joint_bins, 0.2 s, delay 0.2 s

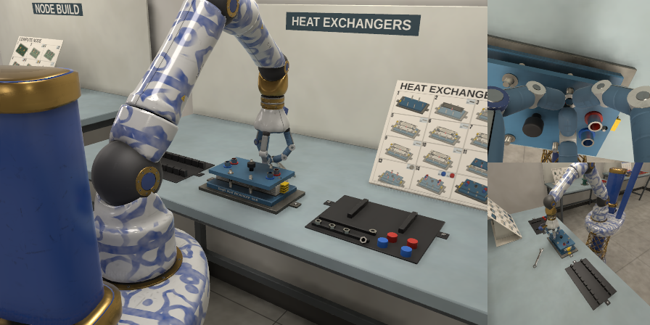R joints 25 34 12 91 -7 56 118, 543 -143 79, 0 1 -100, -64 -77 -1, 9, tips 0 -13 132, 12 6 133, -11 5 132. Torso joints 503. Base. Camera -546 -354 496, 91 24 -35, 25 -97 -1

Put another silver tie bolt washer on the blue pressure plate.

128 129 128 129 128 126 128 6 128 128 128 129 129 129 126 128 129 128 128 128 128
